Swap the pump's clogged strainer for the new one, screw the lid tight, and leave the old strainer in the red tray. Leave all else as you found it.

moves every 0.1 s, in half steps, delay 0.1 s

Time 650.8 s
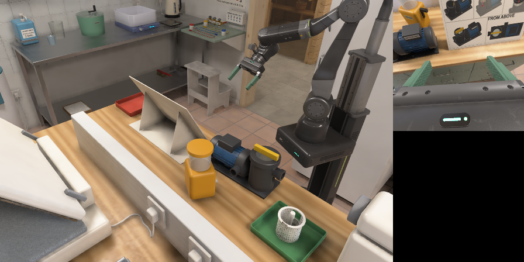C535 R551654562436561454440497580110e653565544

hold
B503497500
B512489500
B523478500
B532469500
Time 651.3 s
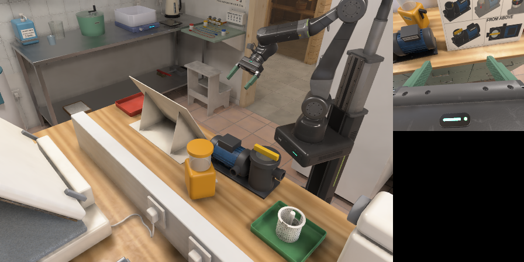C535 R548653563435561454440497580110e650565545

B538463500
B540461500
R500500500 B539462501
B534467501
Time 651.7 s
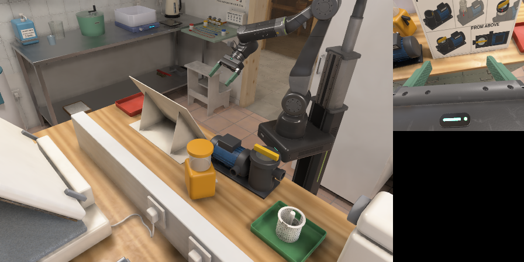C535 R523654574436561454440497580110e624565556

B526474500
B516484500
hold
hold
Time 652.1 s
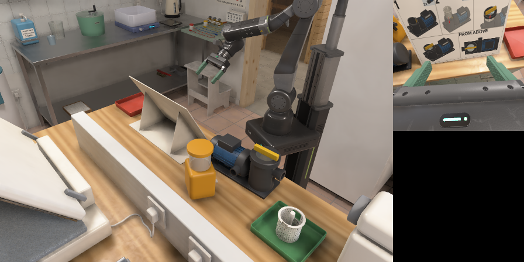C535 R512654578436561454440497580110e615565560

hold
hold
hold
hold
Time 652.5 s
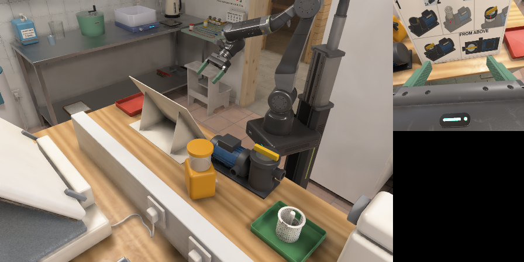C535 R513654578436561454440497580110e615565560

hold
R507500485506496499460
R515502466512492501460
R528506437522484502460
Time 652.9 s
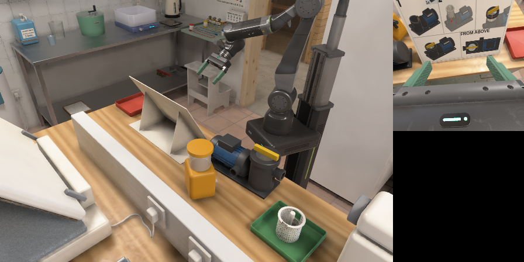C535 R514654575437563455438493578110e618565559

R539508416530478501500
R542506410534476499500
R539506416530476499500
R525504445520482500500
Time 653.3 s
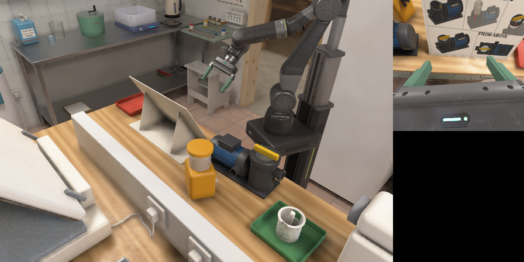C535 R523656556444573461425477562100e636568563

R510502479508492499460
R500500496500498498460
R498500498498500500478
hold
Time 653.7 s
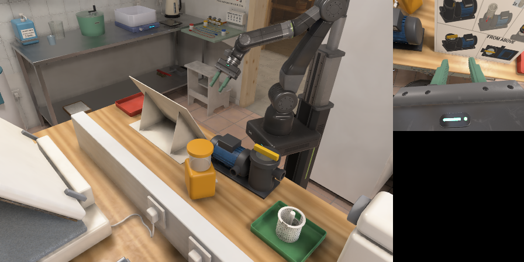C535 R524656553446574461423475559038e638569565

R500500500500500500500
hold
hold
R498500496
R491502487504498498500
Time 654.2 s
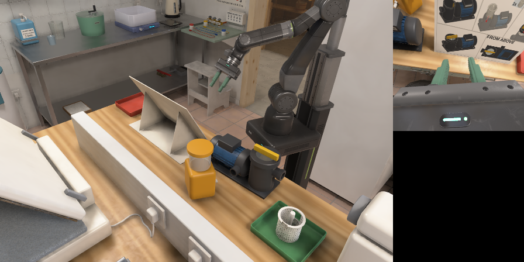C535 R524656553446574461423475559038e638569565

R485504471511494493500
R485506441521484490500
R490508413529476489500
R508510395533468491500
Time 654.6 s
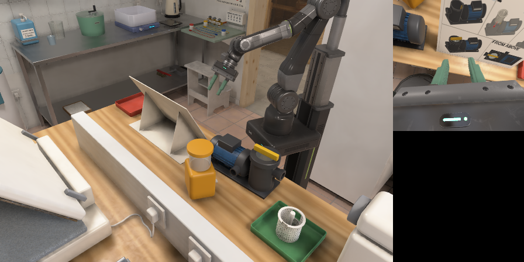C535 R521657541455583468416472546038e630567572

R528510389531464491500
R542510390529460491500
R550510393527458491500
R557510396525458492500
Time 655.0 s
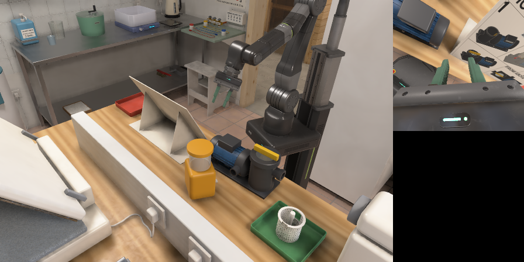C535 R529659517469592478405471513038e618565574

R561510398523458492500
R563510398521458490500
R563510400519458488500
R565510402519456488500
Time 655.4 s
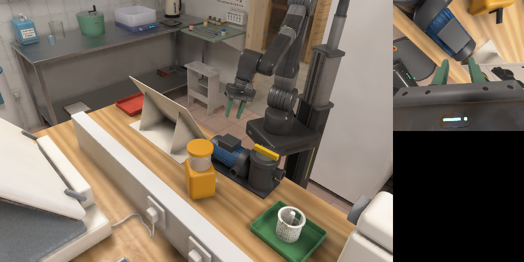C535 R542661494480597487405477478038e608564565

R567508403517456488500
R569508403515456487500
R570508405513456485500
R566508410513458485500
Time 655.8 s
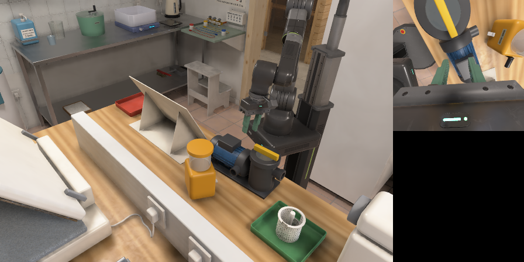C535 R557663473491599494417490446038e603565549

R561506418511462487500
R544504438507472489500
R527502463503482492500
R513500485
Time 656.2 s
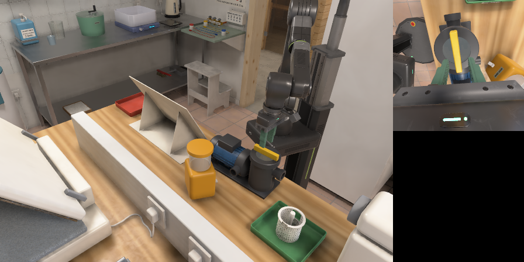C535 R567664458499600500430499429038e601568536

hold
R500500502500500498500
hold
hold
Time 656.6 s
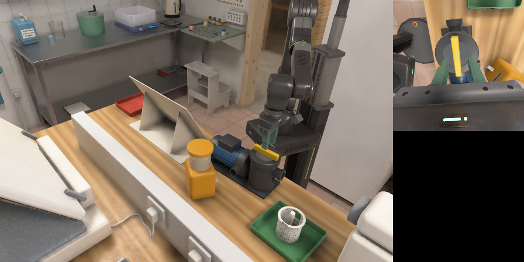C535 R568664458500600500431500428038e601568536

R499508506
R499520510
R499536510500498500500
R499548510
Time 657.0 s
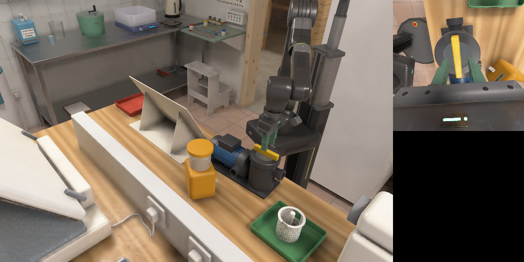C535 R567669459500600500431500428038e601569534

R499542506
R500526504
R500512504
hold
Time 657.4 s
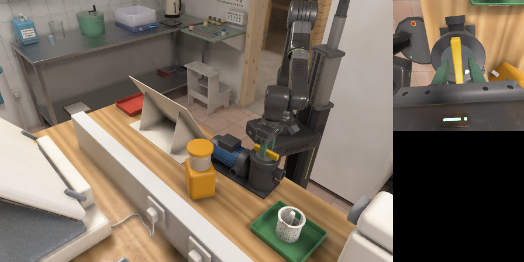C535 R567676460500600500431500427038e600570532

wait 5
R500498504
hold
hold
hold
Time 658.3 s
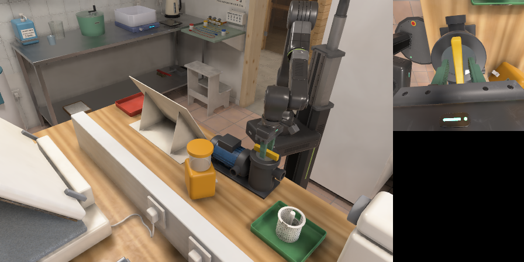C535 R567676460500600500431500427038e600569532

R500498502500500500462
hold
hold
hold
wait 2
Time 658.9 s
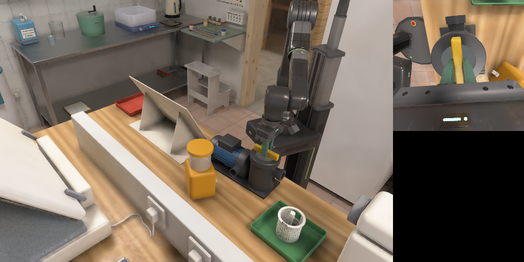C535 R567676460500600500431500427016e600569532

R500500502500496500500
R500500502500486500500
R500500502500470500500
R500500502500452498500
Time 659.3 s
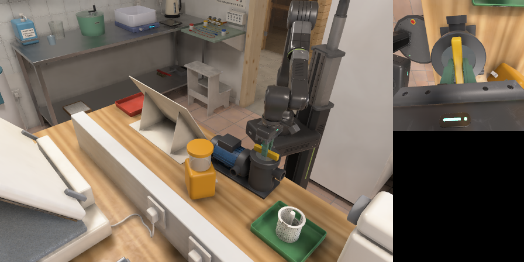C535 R567676460500600500435500424015e600569532

R500498502500434498500
R500498502498418500500
R500498502498408500500
R500498502500402498500
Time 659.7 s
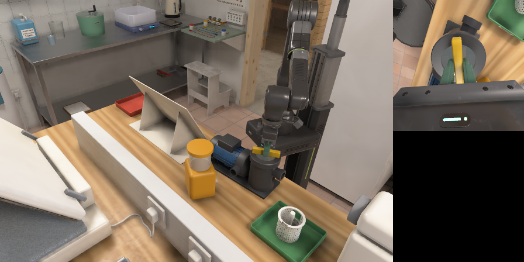C535 R567675460500600500491500400015e600569532

R500498502500402498500
R500498502500402500500
R500498502500400500500
R500498502500400500500
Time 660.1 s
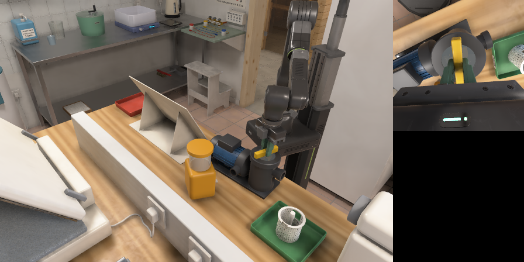C535 R567675460500600500562500421015e600569532

R500498502500402500500
R500498502500402500500
R500498502500402500500
R500498502500402498500
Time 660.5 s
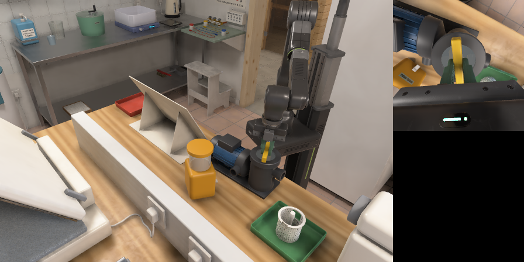C535 R567675460500600500599500484015e600569532

R500498502500400498500
R500498502500400500500
R500498502500410500500
R500498502500424500500
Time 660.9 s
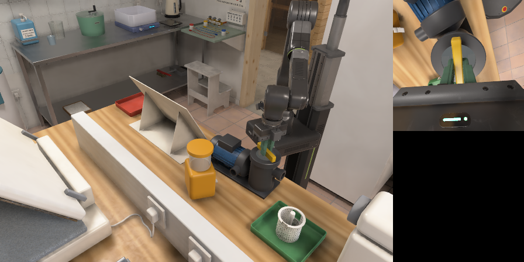C535 R567675460500600500584500554015e600569532

R500498502500446500500
hold
R500498502500494500500
hold
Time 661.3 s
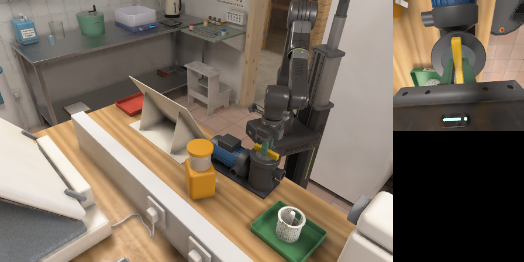C535 R567675460500600500569500573015e600569532

hold
R500498502500500500540
R500498502500502500540
R500498502500506500540
R500498502500512500540
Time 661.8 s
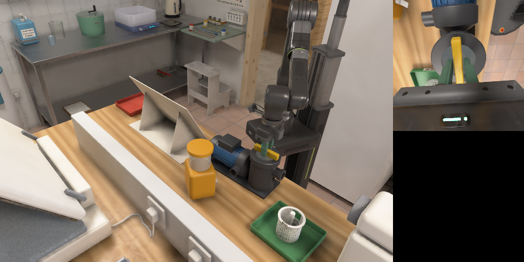C535 R567675460500600500570500571043e600569532

R500500502500524500540
R500500502500536500540
R500498504500550500540
R500498504500564500527
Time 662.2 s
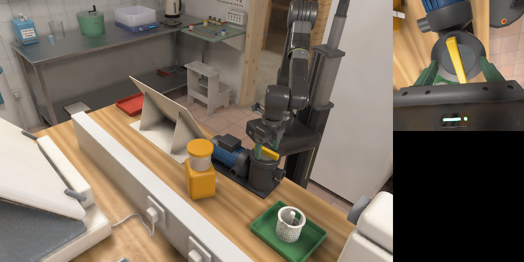C535 R567675460500600500583500555093e600569532

R500500502500580500500
R500500502500594500500
R500498502500604500500
R498498502500608500500
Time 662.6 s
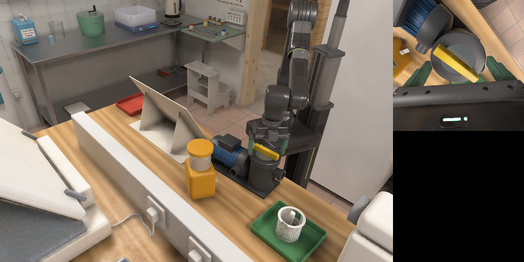C535 R568675460500600500599500483110e600569532

R498500502500608500500
R500500502500608500500
R500500502500610500500
R500498502500610500500
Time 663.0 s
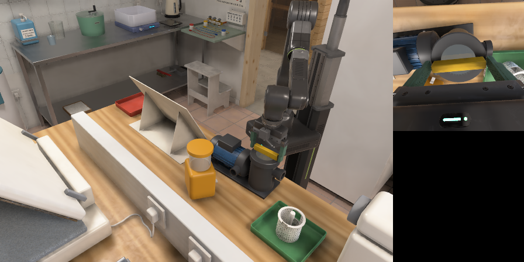C535 R567675460500600500554500416110e600569532

R500498504500610500500
R500498504500608500500
R500500502500608500500
R500500502500604500500
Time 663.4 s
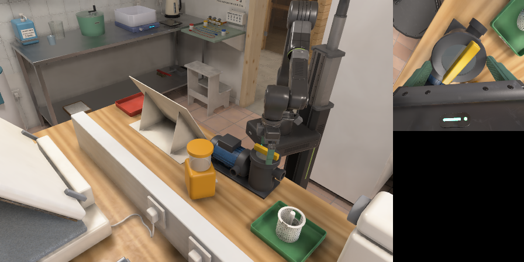C535 R568675460501600500475501403110e600569532

R500500502500586500500
R498498502500564500500
R498498502500536500500
hold
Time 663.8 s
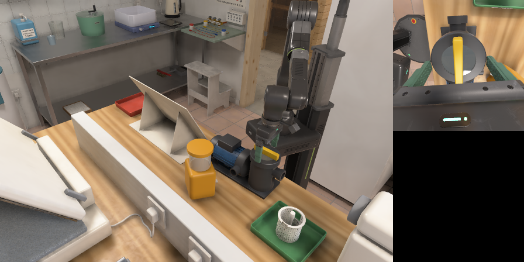C535 R567675460501600500431501427110e600569532

hold
R500498502498500500460
R500498502498500500460
R500500502500498500460
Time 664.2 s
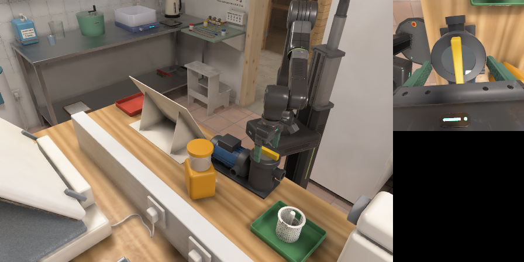C535 R567675460501600500431500428106e600569532

R500500502500498500460
R500498502500494500460
R500498504500486500460
R500498502500470500460
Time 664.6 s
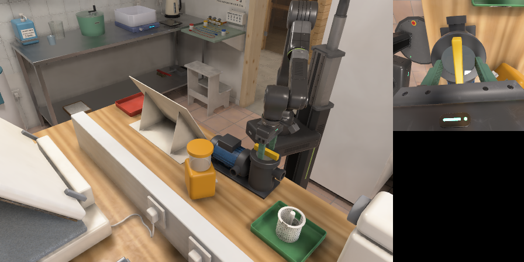C535 R567675460501600500435500424042e600569532

R500498502500454500460
R500500502500432500476
R500500502498414500500
R500500502498404500500
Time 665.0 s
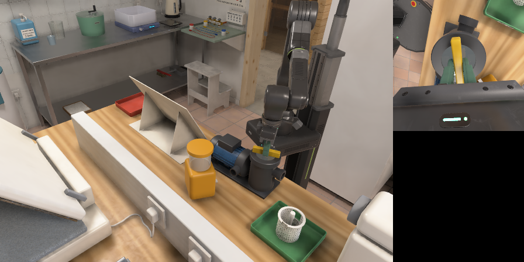C535 R567675460501600500479500402015e600569532

R500500502500400500500
R500500502500400500500
R500500502500400500500
R500498502500400500500
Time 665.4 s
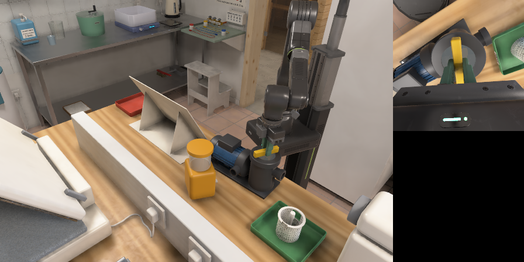C535 R567675460500600500552500415015e600569532

R500498502498400500500
R500498502498400500500
R500498502498400500500
R500498502498400500500
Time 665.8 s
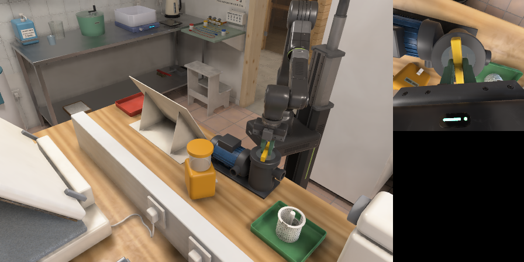C535 R567675460500600500597500474015e600569533

R500498502498400500500
R500498502498400500500
R500498502498402500500
R500498502498414498500
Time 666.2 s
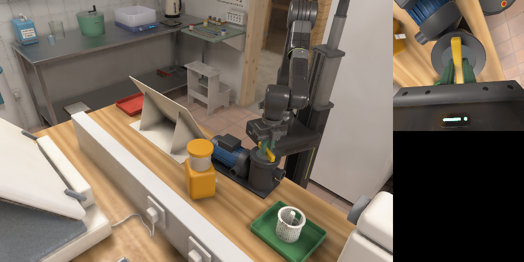C535 R567675460500600500588500547015e600569533

R500498502500434498500
R500498502500462498500
hold
hold
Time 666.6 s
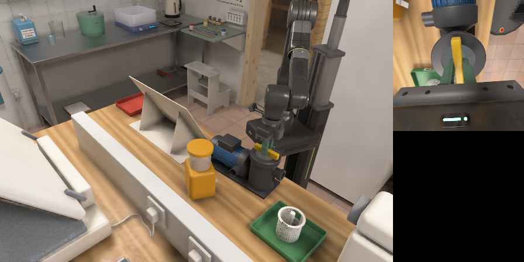C535 R567675460500600500569500572015e600569533

hold
R500500502500500500540
R500500502500502500540
R500500502500506498540
R500498502500512498540
R500498502500524500540
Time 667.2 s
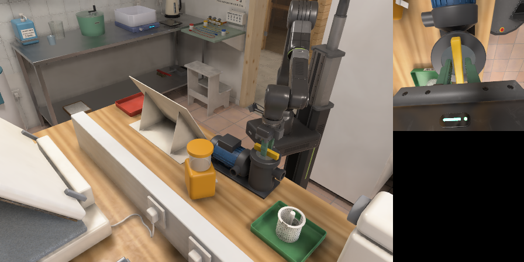C535 R567675460501600500571499570047e600569533

R500498502500534500540
R500500502500550500540
R500500504500564500540
R500500504500580500540
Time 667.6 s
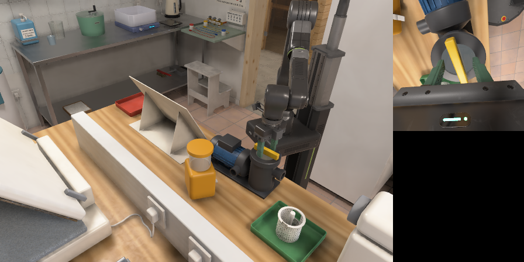C535 R567675460501600500590499544074e600569533

R500498502500594500525
R500498502500604500500
R500498502500608500500
R500500502500608500500
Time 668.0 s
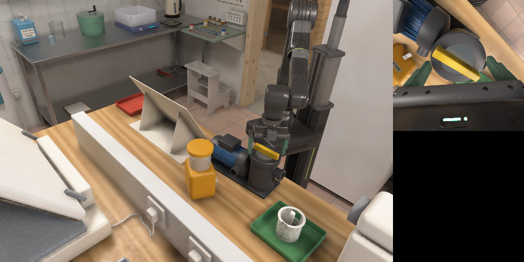C535 R568675460500600500596500473110e600569533

R498500502500610500500
R498500502500610500500
R500498502500610500500
R500498502500608500500
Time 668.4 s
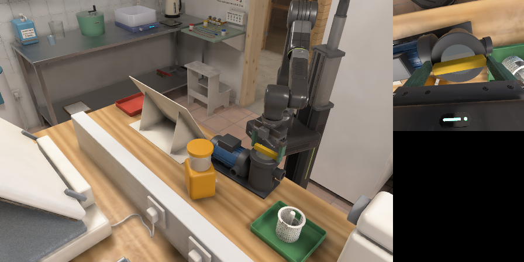C535 R567675460500600500545500411110e600569533

R500498502500608500500
R500500502500608500500
R500500502500604500500
R500500504500588500500
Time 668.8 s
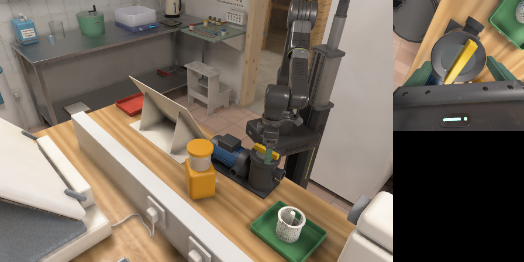C535 R567675460500600500465500406110e600569533

R500498504500566500500
R500498502500536500500
hold
hold
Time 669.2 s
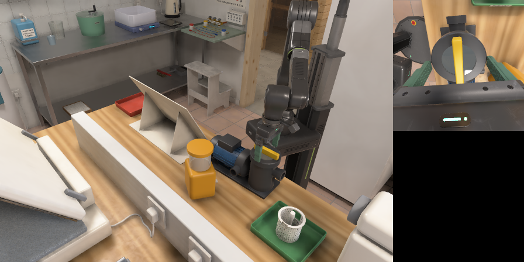C535 R568675460500600500431500428110e600569533

hold
R498498502500498500460
R498498502500498500460
R500500502498500500460
